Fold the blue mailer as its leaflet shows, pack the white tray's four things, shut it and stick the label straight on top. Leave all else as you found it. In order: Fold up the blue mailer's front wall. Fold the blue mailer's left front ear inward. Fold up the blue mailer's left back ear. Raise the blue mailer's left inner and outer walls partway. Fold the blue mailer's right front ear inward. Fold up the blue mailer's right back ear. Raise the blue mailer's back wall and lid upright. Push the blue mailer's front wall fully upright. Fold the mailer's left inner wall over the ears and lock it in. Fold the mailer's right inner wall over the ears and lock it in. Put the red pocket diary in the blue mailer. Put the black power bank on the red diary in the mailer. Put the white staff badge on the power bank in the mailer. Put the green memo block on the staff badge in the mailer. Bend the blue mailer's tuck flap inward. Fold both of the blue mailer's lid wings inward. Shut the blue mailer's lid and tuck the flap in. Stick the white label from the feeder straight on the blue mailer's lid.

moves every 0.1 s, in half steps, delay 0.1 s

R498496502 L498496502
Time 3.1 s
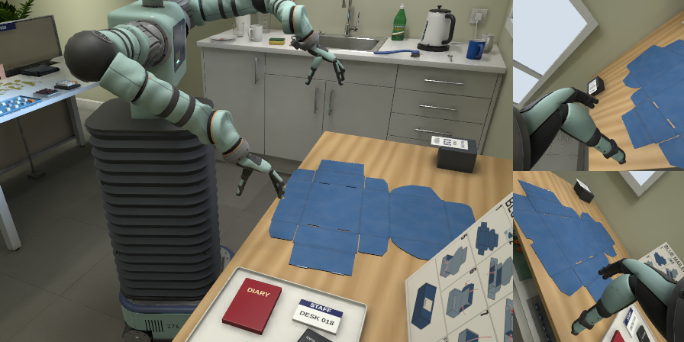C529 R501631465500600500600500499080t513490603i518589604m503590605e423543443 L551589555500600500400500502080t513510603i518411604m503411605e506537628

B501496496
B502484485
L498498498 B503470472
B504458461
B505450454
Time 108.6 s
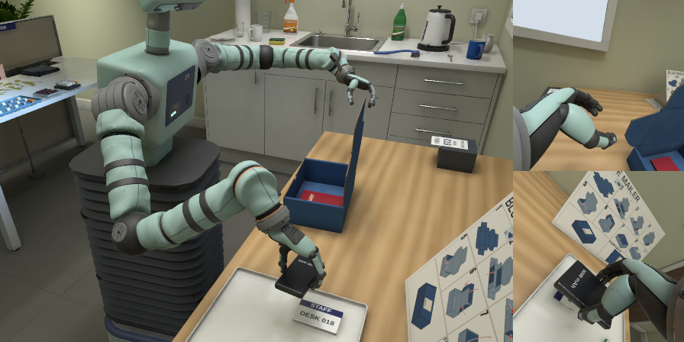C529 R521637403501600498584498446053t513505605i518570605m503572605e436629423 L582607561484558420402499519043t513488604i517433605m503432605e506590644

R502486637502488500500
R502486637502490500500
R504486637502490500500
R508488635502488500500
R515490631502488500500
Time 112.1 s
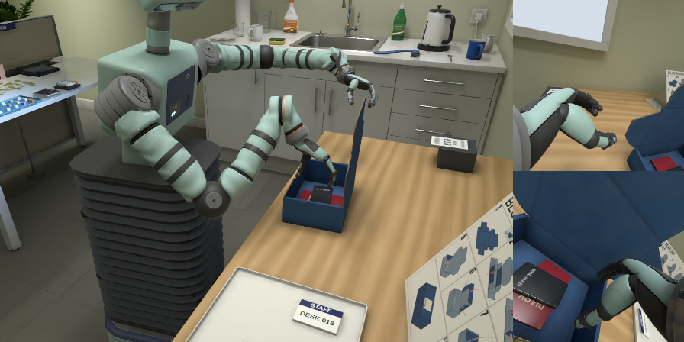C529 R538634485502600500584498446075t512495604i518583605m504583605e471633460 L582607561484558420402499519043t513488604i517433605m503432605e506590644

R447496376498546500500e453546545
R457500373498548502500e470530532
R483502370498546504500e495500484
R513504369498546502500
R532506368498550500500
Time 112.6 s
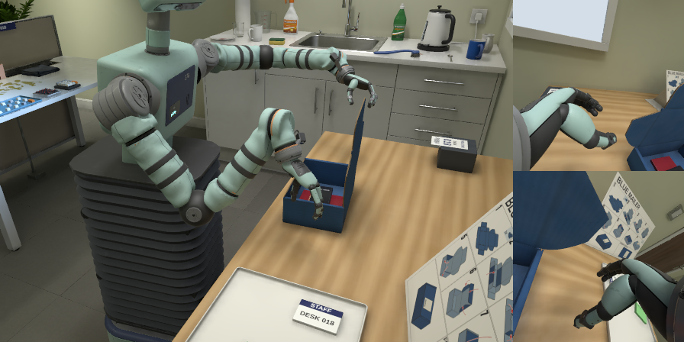C529 R530634447501600499551499414074t513496604i518583605m504583605e463640460 L582607561484558420402499519043t513488604i517433605m503432605e506590644

R535510372498552500500
R522514383498558500500
R504516392496562500500
R493520399496562498500
R487524407498562498500e520466473
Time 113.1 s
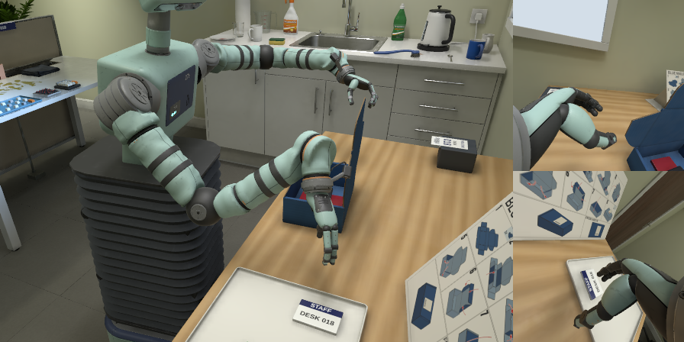C529 R535639416499600499498499400074t513496604i518583605m504583605e470630450 L582607561484558420402499519043t513488604i517433605m503432605e506590644

R482524409498564500500e524458472
R482522414498560500500
R488514447498538500500
hold
hold
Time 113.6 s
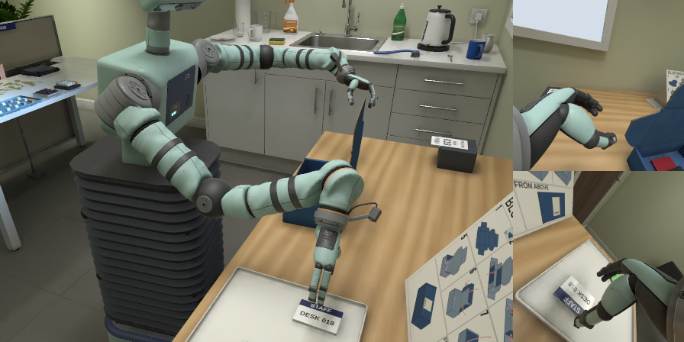C529 R533644400498600499459498409074t513496604i518583605m504583605e475622446 L582607561484558420402499519043t513488604i517433605m503432605e506590644

hold
R489524483500506498500
R484552467500510498500
R484556469500508498500
R487550479500506498500
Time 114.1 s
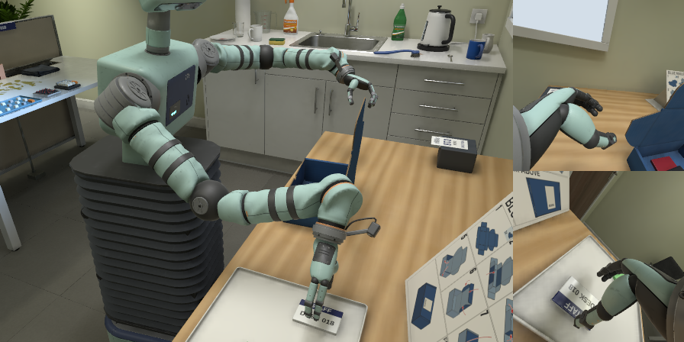C529 R531653395499600498454498411074t513496604i518583605m504583605e472623442 L582607561484558420402499519043t513488604i517433605m503432605e506590644

R493544491
R496536500
R496520502
hold
hold
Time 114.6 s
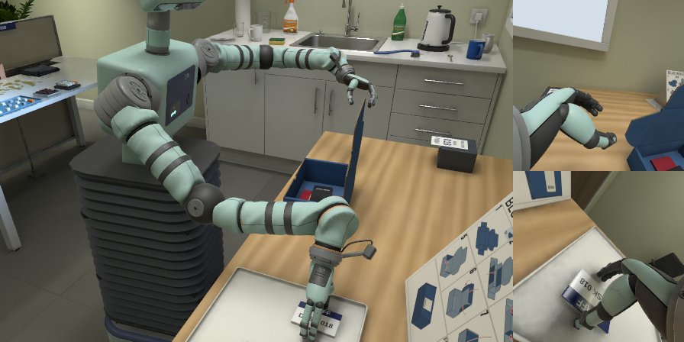C529 R530661394500600498453498412075t513495604i518583605m504583605e470624441 L582607561484558420402499519043t513488604i517433605m503432605e506590644

R498498500495500492500t500505500i499497500m500497500
R496496502491500483500t500507500i499495500m500495500
R496494502495500488500t500507500i500495500m500495500
Rt500507500i500495500m500495500 L496496500
Rt500507500i500495500m500495500
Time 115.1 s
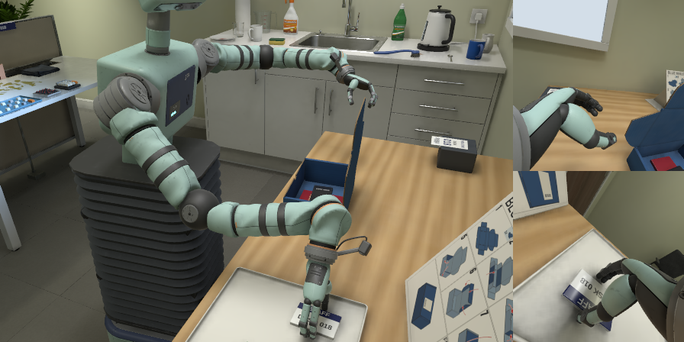C529 R530661393507600494452498412062t513503604i518577605m504578605e467627441 L582607561484558420402499519043t513488604i517433605m503432605e506590644

Rt500507500i500495500m500495500
Rt500506500i500495500m500495500
Rt500502500i500499500m500499500
Rt500507500i500497500m500499500
Rt500512500i500494500m500498500
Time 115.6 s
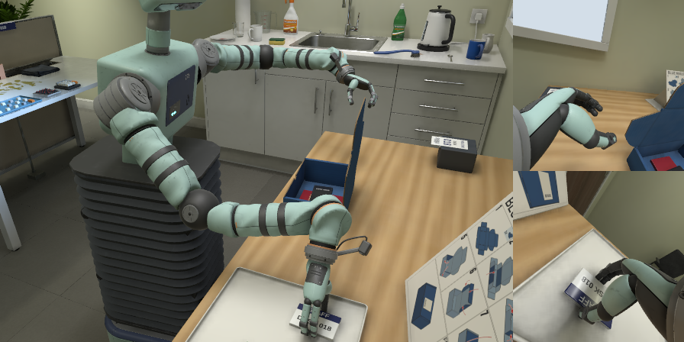C529 R530661394507600494452498412055t513506604i518574605m504575605e467627441 L582607561484558420402499519043t513488604i517433605m503432605e506590644

Rt501514499i500491500m500496500
hold
Rt501513499m500495500
hold
R498494502e501494492
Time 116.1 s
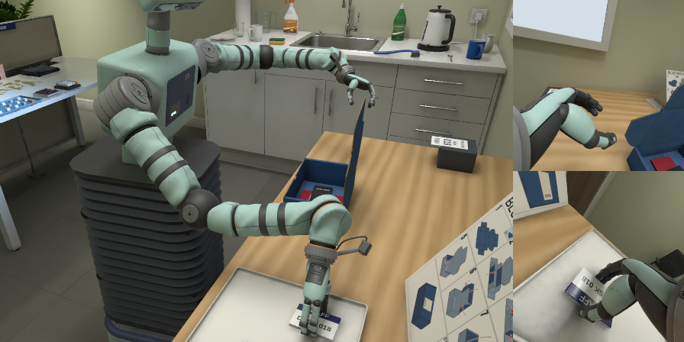C529 R530661394507600494452498412053t513508604i518574605m504575605e467627441 L582607561484558420402499519043t513488604i517433605m503432605e506590644

R496472504500498500500
R495444512500492500500
R491420537500476500500
R485410565500458502500
R484422585500448504500
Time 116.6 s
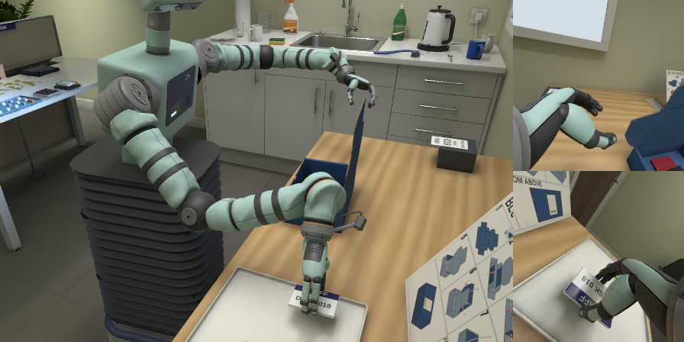C529 R529647399508600495465498407053t513508604i518574605m504575605e466629443 L582607561484558420402499519043t513488604i517433605m503432605e506590644

R485442595498442504500
R487464601498438504500
R487480603500438506500
R487486603500438506500e474526524
R489486603500436504500e477520518
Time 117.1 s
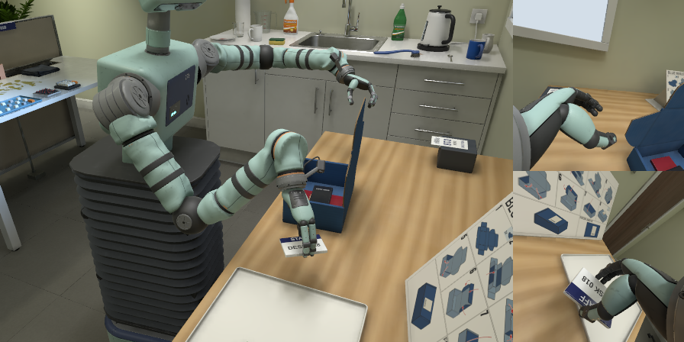C529 R525636426507600497520495402053t513508604i518574605m504575605e460640454 L582607561484558420402499519043t513488604i517433605m503432605e506590644

R490486608502436504500e484516523
R496488612502438504500e494512526
R508492617502442504500e506506529
R521494620502448504500e518498527
R536496619500456504500e531486520
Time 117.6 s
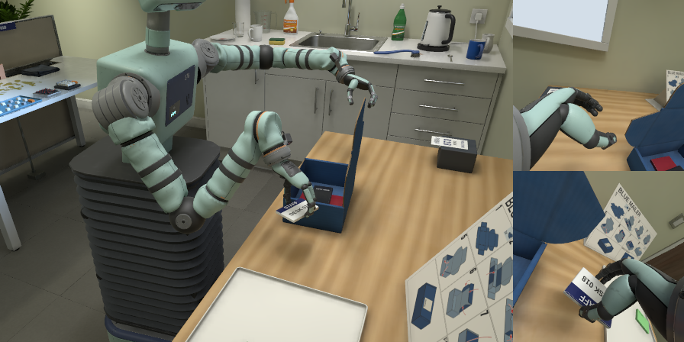C529 R525633457505600499570496429053t513508604i518574605m504575605e456644460 L582607561484558420402499519043t513488604i517433605m503432605e506590644

R546500616500464502500e539478515
R550502614502468502500e545472511
R552502612502470502500e554460496
R552504612502470500500e564442473
R549510604502472500500e560440476
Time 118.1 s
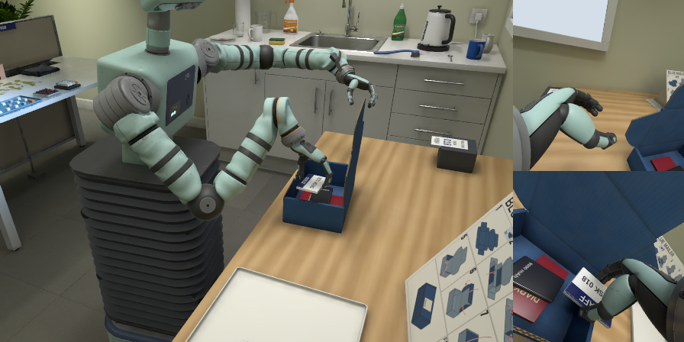C529 R540634492502600499591497458053t513508604i518574605m504575605e471634463 L582607561484558420402499519043t513488604i517433605m503432605e506590644

R537534573502480500500e535462486
R523558542504488500500e509486485
R511572517e493500481
R504572502502498498500
R500556498
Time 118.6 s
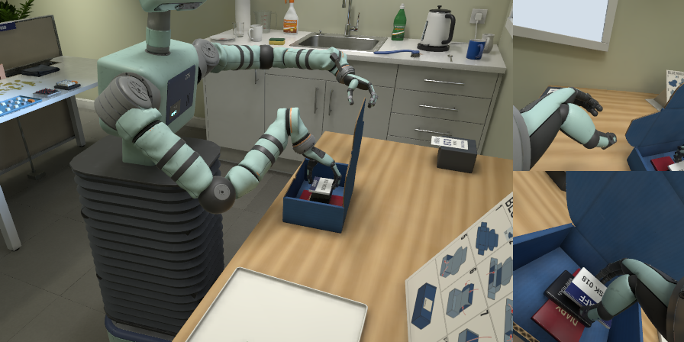C529 R546648503501600500594498467053t513508604i518574605m504575605e475630461 L582607561484558420402499519043t513488604i517433605m503432605e506589644

R498536500
R498518500
hold
hold
hold
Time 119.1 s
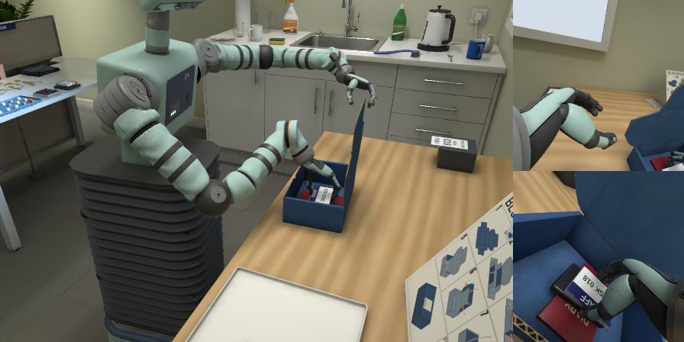C529 R546655503502600500594498467053t513508604i518574605m504575605e473631459 L582607561484558420402499519043t513488604i517433605m503432605e506590644

R498502498t501510499i499493500m500496499
R498500498t500503500i500498500m500499500
Rt500499500i500501500m500501500
R498490498t500499500i500502500m500502500
R498450498t500499500i500502500m500502500
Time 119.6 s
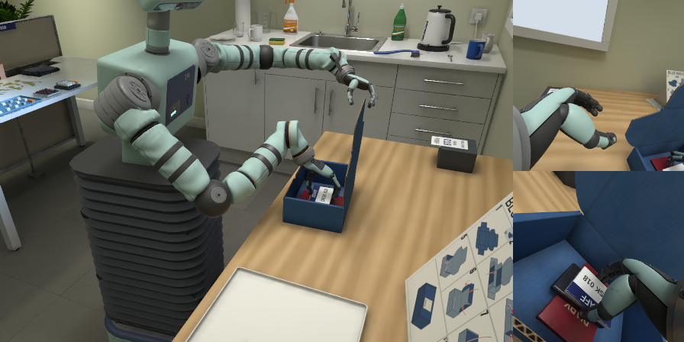C529 R547655503502600500594498467056t513506604i518575605m503575605e473631459 L582607561484558420402499519043t513488604i517433605m503432605e506590644

R494412496t500498500i500502500m500503500e521482512
R484406475500504500500t500493500i500505500m500505500e514486503
R472418446500508500500t500491500i500506500m500506500
R458452415500512500500i500504500m500503500
R448482392500516502500
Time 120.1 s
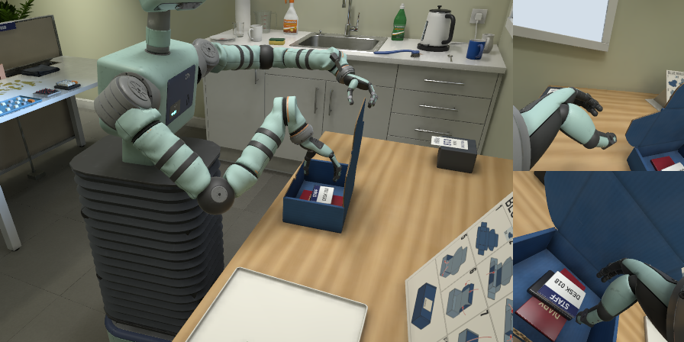C529 R543635495503600501593498464070t513499604i518581605m503582605e474630459 L582607561484558420402499519043t513488604i517433605m503432605e506589644

R442494384498518502500e446526448
R442496382498518500500e444520442
R444496384500518500500e440516444
R444498384498518502500e438508445
R446502386498518502500e436502443
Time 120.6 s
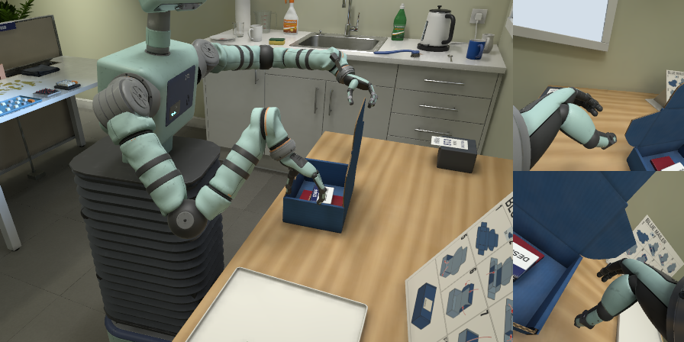C529 R528634464503600501586498449072t513497604i518582605m503582605e459637446 L582607561484558420402499519043t513488604i517433605m503432605e506590644

R448506388500518502500e432498443
R450508388500518502500
R452510388498518500500
R454510388498516500500
R454510390498516502500
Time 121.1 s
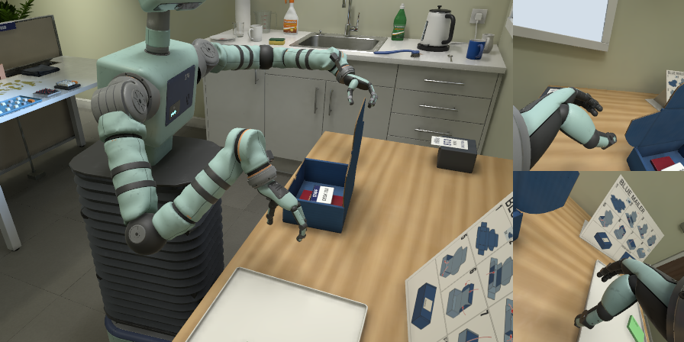C529 R515636432502600500577498436072t513497604i518582605m503582605e439636431 L582607561484558420402499519043t513488604i517433605m503432605e506590644

R454510392498518500500
R454510392500518500500
R454510392500516500500
R452510392498516500500
R452508392498518500500
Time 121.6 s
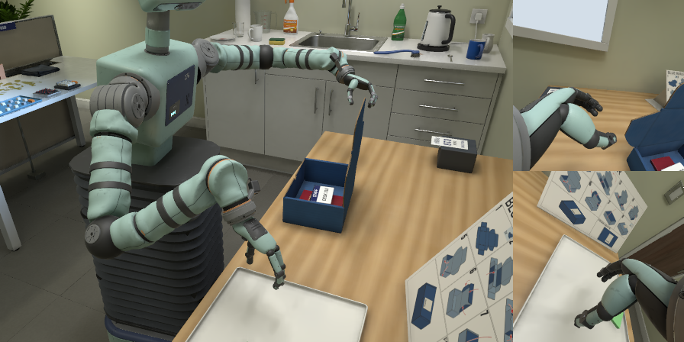C529 R502640402502600500566499425072t513497604i518582605m503582605e421632422 L582607561484558420402499519043t513488604i517433605m503432605e506590644

R454510392498518500500
R454510392498518500500
R457508401498516500500
R474506440
R491500481
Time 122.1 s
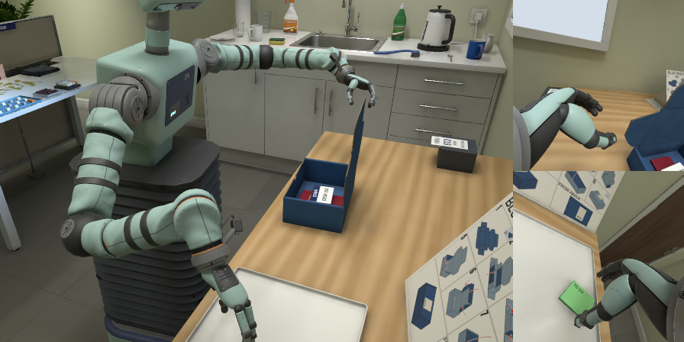C529 R490643374502600499553498415072t513497604i518582605m503582605e412627419 L582607561484558420402499519043t513488604i517433605m503432605e506590644

R498496500500502500500
hold
hold
hold
hold
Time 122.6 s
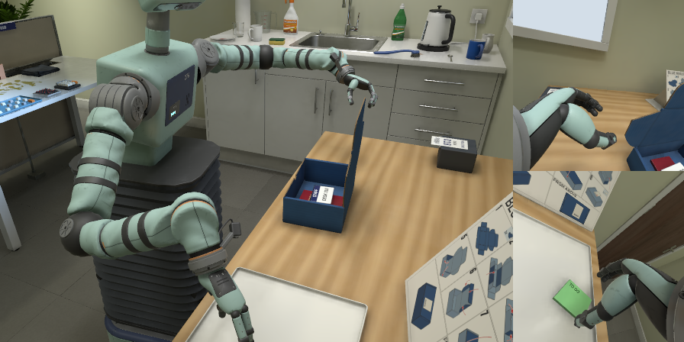C529 R490643373502600499553498415072t513497604i518582605m503582605e412626418 L582607561484558420402499519043t513488604i517433605m503432605e506590644

R504530496498500502500t500503501i500498501
R509560491t500508501i500495501m500498500
R507560492t500503500i500499500m500499500
R502550496t500505500i500497500m500498500
R500542500t500497499i500501499
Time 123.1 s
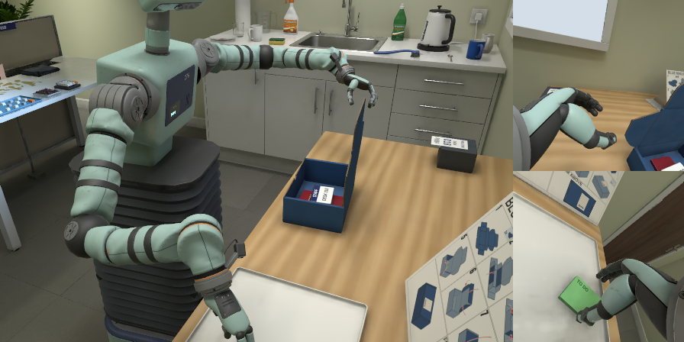C529 R492656371501600499553498415065t513502605i518579606m503581605e413630421 L582607561484558420402499519043t513488604i517433605m503432605e506590644

R498536502t500497500
R498520502
R498504500i500501500
hold
hold
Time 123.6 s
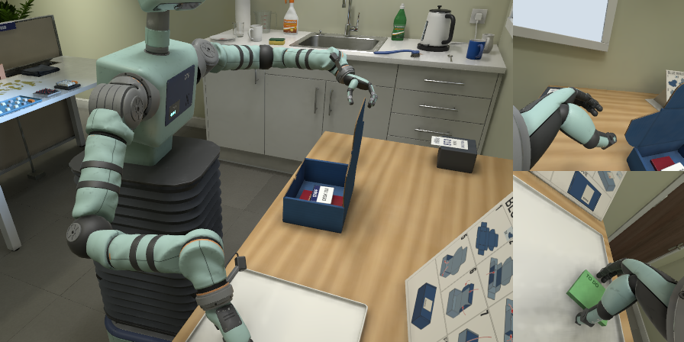C529 R492661371501600499553498415068t513499605i518580605m503580605e412631422 L582607561484558420402499519043t513488604i517433605m503432605e506590644

Rt500501500i500496500m500497500
R498498500t500503500i500495500m500495500
Ri500495500
R498496502t500504500i500494500m500495500
Rt500504500i500494500m500495500
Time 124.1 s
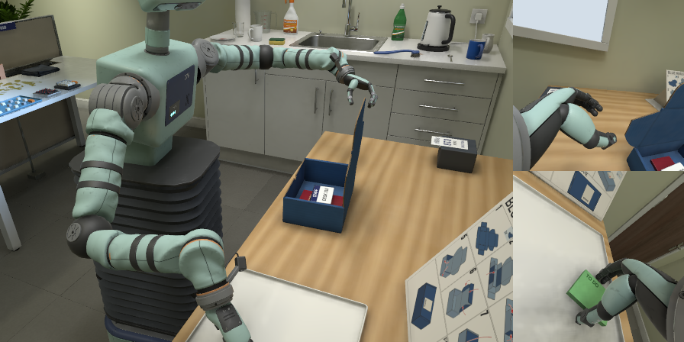C529 R492661371501600499553498415062t513500605i518575605m503576605e412631422 L582607561484558420402499519043t513488604i517433605m503432605e506590644

R498498500t500504500i500495500m500495500
Rt500504500i500495500m500495500
Rt500505500i500495500m500495500
Rt500505500i500495500m500495500
Rt500505500i500495500m500495500
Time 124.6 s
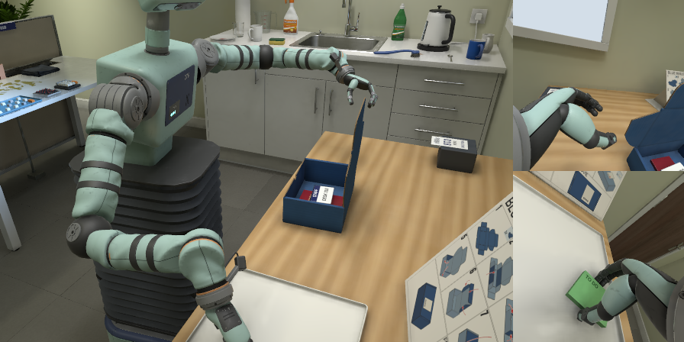C529 R492661371501600499553498415050t513504604i518566605m504567605e412631422 L582607561484558420402499519043t513488604i517433605m503432605e506590644

Rt500501500i500501500m500495500
Rt500503500i500499500m500499500
Rt500508500i500496499
Rt501513500i500492499m500498499
R498494502t501515500m500496499
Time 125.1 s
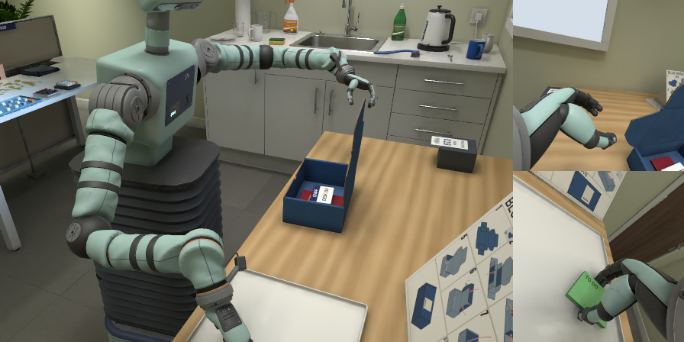C529 R492661371501600498553498415047t513505604i518565605m504566605e412631422 L582607561484558420402499519043t513488604i517433605m503432605e506590644

R500470504t501515499i500492499m500495499
R505442508500496500500
R520418531500490500500
R532406556500484500500t500513499
R538422583500480500500
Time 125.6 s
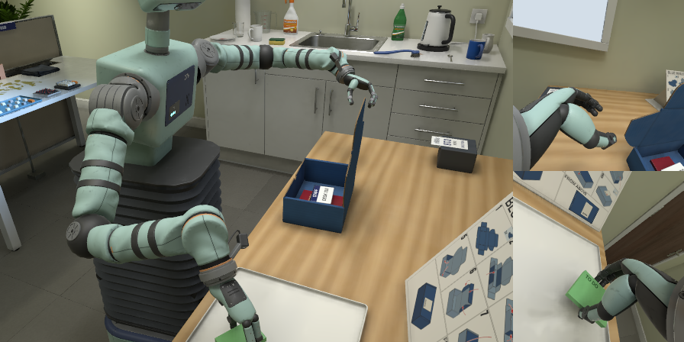C529 R496645378501600498559498419046t513506604i518565605m504565605e415628419 L582607561484558420402499519043t513488604i517433605m503432605e506590644

R542446607500478500500
R542468619500480500500
R541482625502480500500e543518517
R541486629502480500500e551520522
R541486629502480500500e559518522
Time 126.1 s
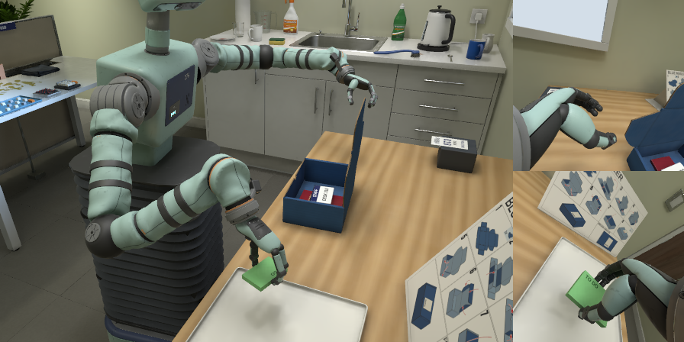C529 R507637410501600497573498432046t513506604i518565605m504565605e425631422 L582607561484558420402499519043t513488604i517433605m503432605e506590644

R541488629502478500500
R541488629502478500500
R541488629502480500500
R541488627502480500500
R543490625502482500500
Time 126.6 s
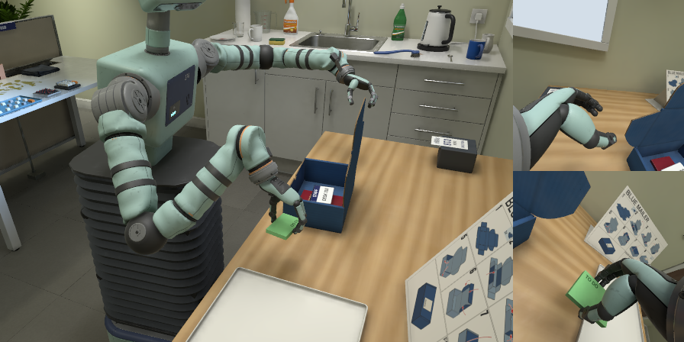C529 R518634441501600498584498445046t513506604i518565605m504566605e440633428 L582607561484558420402499519043t513488604i517433605m503432605e506590644

R545492622502484498500e578508564
R548496618502484498500
R550498614502486500500
R550500612502488500500
R550502612502488498500
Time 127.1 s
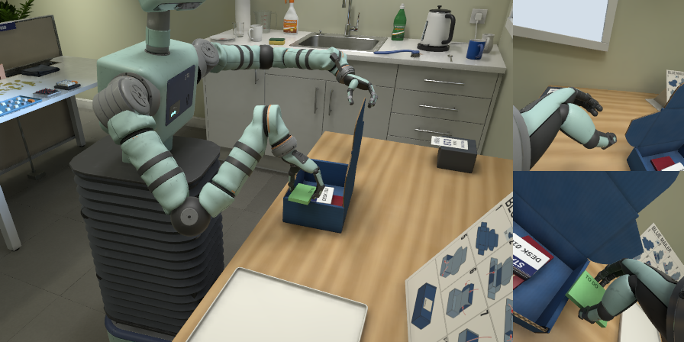C529 R532634474501600498591499458046t513506604i518565605m504566605e461635445 L582607561484558420402499519043t513488604i517433605m503432605e506590644

R550502610502488498500e560474552
R549506604502490498500e557468548
R540526583500492498500e538474533
R530548558500492498500
R516564527
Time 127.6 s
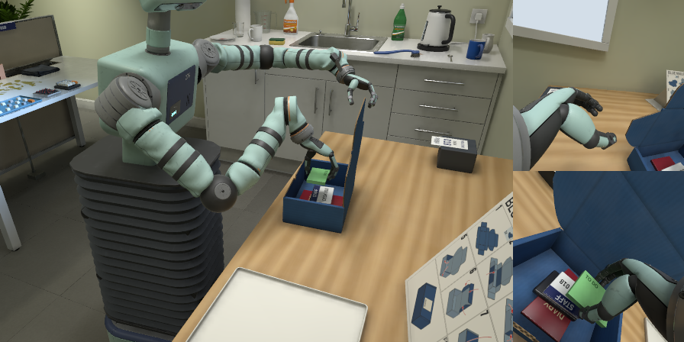C529 R546641503501600498594498467046t513506604i518565605m504566605e476628461 L582607561484558420402499519043t513488604i517433605m503432605e506589644

R506570502
R500558494
R498538496502500500500
R498518498
hold
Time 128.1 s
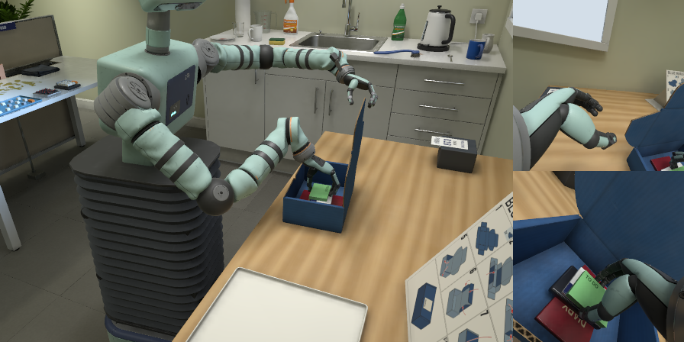C529 R547653504502600498595497468046t512506604i518564605m503565605e474630459 L582607561484558420402500519043t513488604i517433605m503432605e506590644

hold
hold
R498506498t501510500i499494500m500496500
Rt500504500i500498500m500499500
R498504498t500499500i500501500m500501500
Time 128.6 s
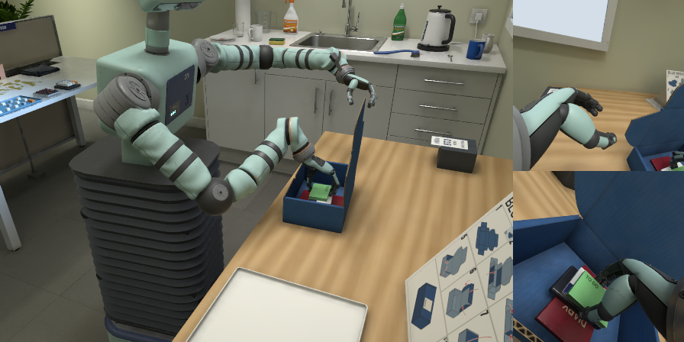C529 R547653504502600499595497468047t512505604i518564605m503565605e474630459 L582607561484558420402499519043t513488604i517433605m503432605e506590644

R498496498t500499500i500502500m500502500
R498464498t500499500i500503500m500503500e512490501
R498426498t500498500i500503500m500503500e520482507
R496406498500500496500t500495500i500507500m500507500e521480516
R494400502497500490500t500494500i500511500m500510500e521478516
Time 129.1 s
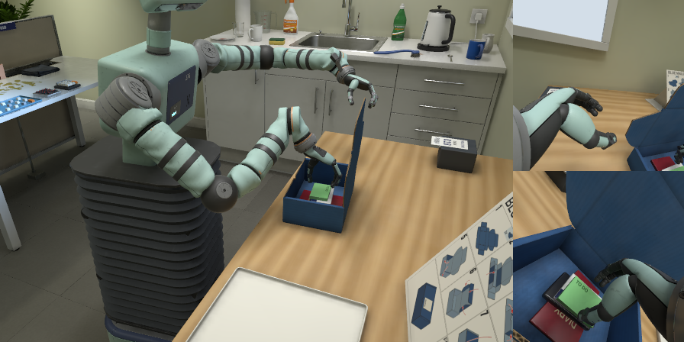C529 R547640504503600499595497468055t512502604i518569605m503570605e477627461 L582607561484558420402499519043t513488604i517433605m503432605e506590644

R492398501493498479500t500497500m500509500
R492394501490496469500t501500500
R490394503489496463500i500502500
R490394503487498461500e523468492
R492396501487498461500t500501500
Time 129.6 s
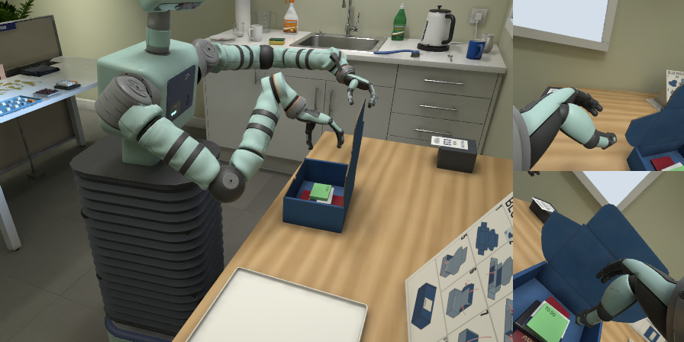C529 R546614504528596492591471471067t513499604i518578605m503579605e481623463 L582607561484558420402499519043t513488604i517433605m503432605e506590644

R498398500489496461500
R510404495489496463500e524442468
R521412491488496465500e523432458
R531420486490496465500e519430455
R535430484492498469500e513436459
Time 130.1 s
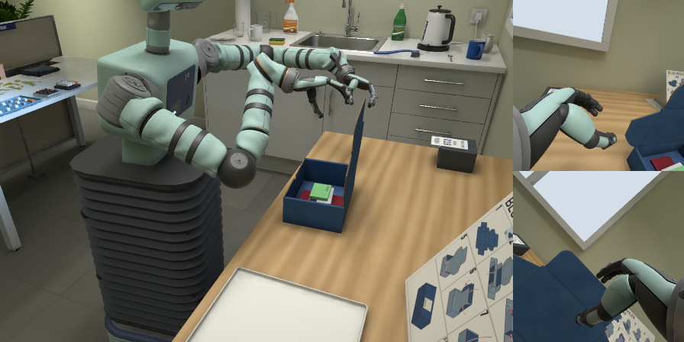C529 R550588503560579483576438479066t513500604i518579605m503579605e487610456 L582607561484558420402499519043t513488604i517433605m503432605e506589644

R521456489493498481500
R504482496
hold
hold
hold
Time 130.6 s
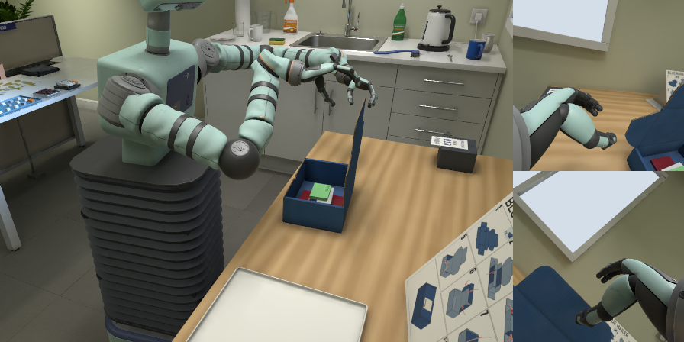C529 R555580502568571481568429483066t513500604i518579605m503579605e489601451 L582607561484558420402499519043t513488604i517433605m503432605e506590644

hold
R496498498
hold
R496498498
hold
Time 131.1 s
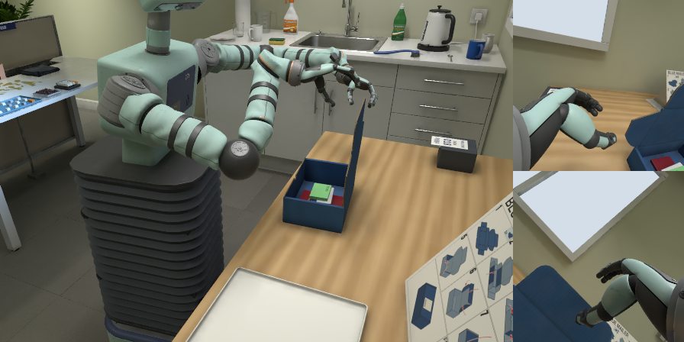C529 R555580501568571481568429483066t513500604i518579605m503579605e489601450 L582607561484558420402499519043t513488604i517433605m503432605e506590644

hold
B499500499
B491504494
B478511485
R488492505500500498500 B468516478
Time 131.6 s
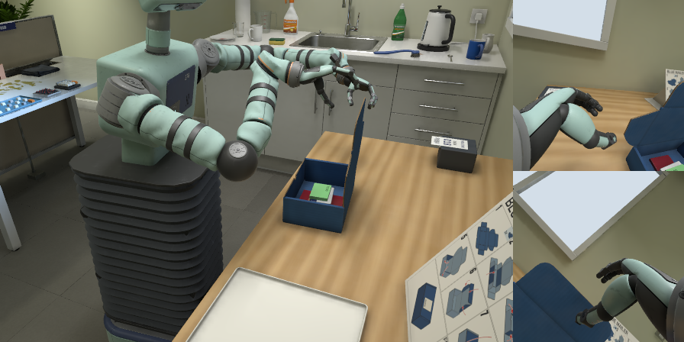C529 R552581500567571480569430481066t513500604i518579605m503579605e483601452 L580608559482558421402499521043t513488604i517433605m503432605e505589646

B467517477
B474513482
hold
hold
hold
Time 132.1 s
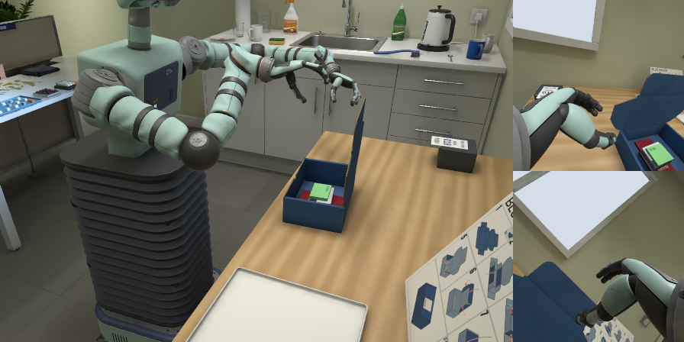C529 R538580504567570476567429478066t513500604i518579605m503579605e470601456 L570607561479558421403500526043t513488604i517433605m503432605e502590648

hold
hold
hold
hold
hold
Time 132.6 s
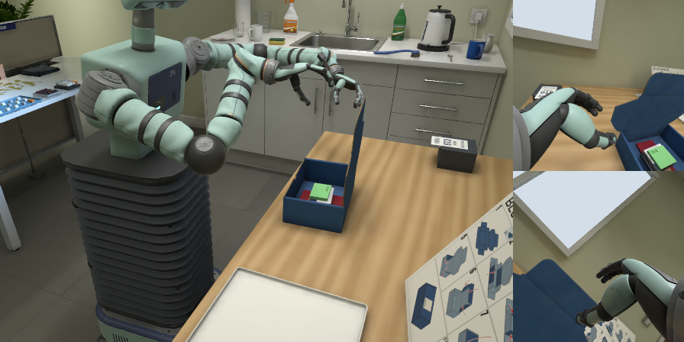C529 R539580503567570476567429478066t513500604i518579605m503579605e470601457 L570607561479558421403500526043t513488604i517433605m503432605e501589649

hold
hold
R527504488t500504500i500497500m500497500
R558510478t500510500i500491500m500491500
R570512473t500503500i500498500m500499500e501466482
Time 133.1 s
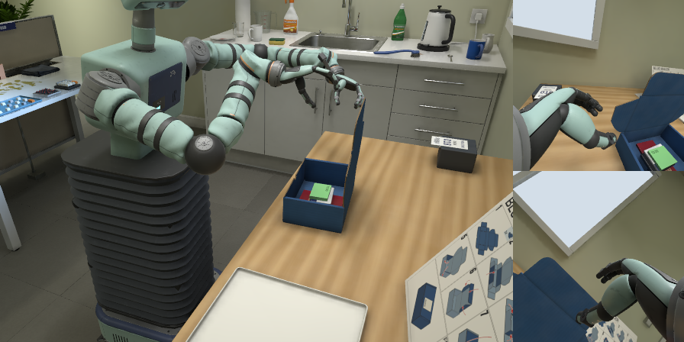C529 R546582500567571476567429477059t513504604i518575605m503575605e470599455 L571607560479558421403499526043t513488604i517433605m503432605e501590649

R570514473502498500500t500507500i500496500m500498500e503468488
R558518474t500504500i500496500m500496500e502480494
R545524481t500505500i500495500e502492498
R535526486i500496500m500495500e502498500
R525524490t500503500i500498500m500499500
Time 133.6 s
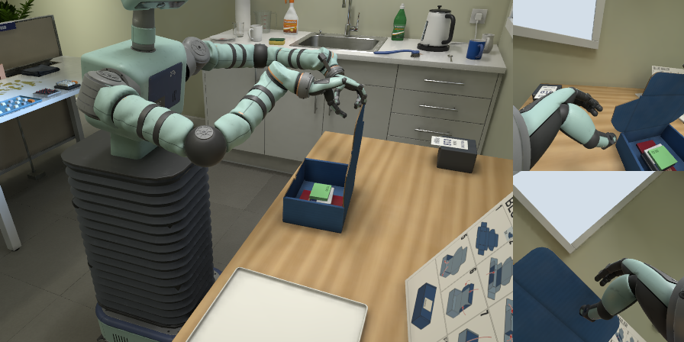C529 R561588495567571477567430477047t513510604i518569605m503570605e471594454 L571607560479558421403499526043t513488604i517433605m503432605e501590649

R513512493t500507500i500495500m500498500
R502502496t500501500i500499500m500499500
Rt500499500m500498500
Rm500499500
Rt500498500
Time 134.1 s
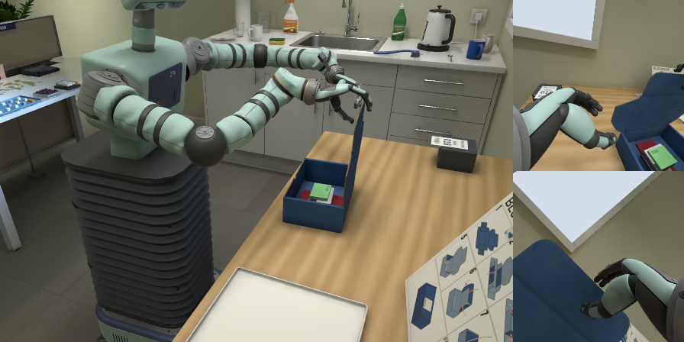C529 R564591494567571477567430477042t513513604i518567605m503568605e471594454 L571607560479558421403499526043t513488604i517433605m503432605e501590649

hold
R496496500
hold
hold
Rt500503500i500497500m500497500
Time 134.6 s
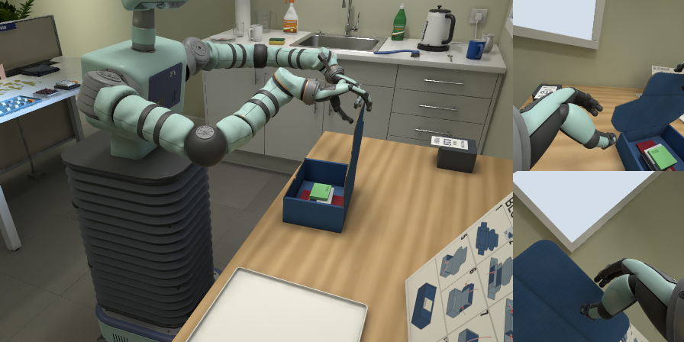C529 R564591494567571477567430477043t513512604i518567605m503568605e471594454 L571607560479558421403499526043t513488604i517433605m503432605e501590649

Rt500505500i500495500m500495500
Ri500495500m500495500
Rt500504500i500495500m500495500
Rt500504500i500495500m500495500
Rt500504500i500495500m500495500
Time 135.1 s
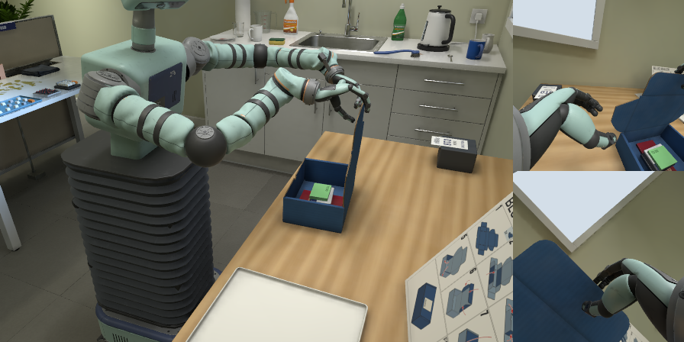C529 R564591494567571478567430477032t513517604i518561605m503561605e471594454 L571607560479558421403499526043t513488604i517433605m503432605e501590649

Rt500504500i500495500m500495500
Rt500504500i500495500m500495500
Rt500504500i500495500m500495500
Rt500504500i500495500m500495500
Rt500504500i500495500m500495500
